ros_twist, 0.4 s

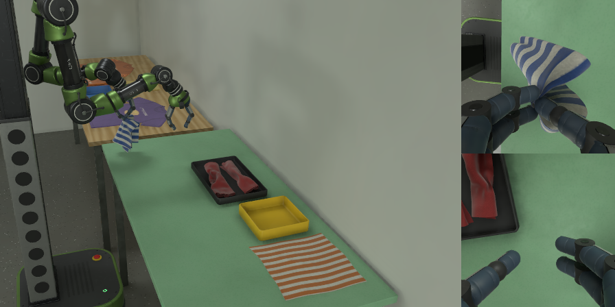R 520 -173 227, 0 0 -100, -100 6 0, 36, tips 0 -27 146, 12 26 147, -12 26 147. L 333 76 197, 0 0 -100, 100 1 0, 0, tips 0 5 143, 12 -7 145, -12 -7 145. Base. Camera -16 -2047 1014, 35 84 -43, 93 -37 3

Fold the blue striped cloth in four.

right_twist: {linear: {x: 0.000, y: 0.004, z: 0.001}, angular: {x: -0.01, y: 0.00, z: 0.00}}
right_gripper: {position: 0.036}
right_thumb: {thumb_x: 0.000, thumb_y: 0.000, thumb_z: 0.000}
right_index: {index_x: 0.000, index_y: 0.000, index_z: 0.000}
right_middle: {middle_x: 0.000, middle_y: 0.000, middle_z: 0.000}
left_twist: {linear: {x: 0.000, y: 0.005, z: 0.000}, angular: {x: 0.00, y: 0.00, z: 0.00}}
left_gripper: {position: 0.000}
left_thumb: {thumb_x: 0.000, thumb_y: 0.000, thumb_z: 0.000}
left_index: {index_x: 0.000, index_y: 0.000, index_z: 0.000}
left_middle: {middle_x: 0.000, middle_y: 0.000, middle_z: 0.000}
cmd_vel: {linear: {x: 0.003, y: -0.036}, angular: {z: -0.001}}
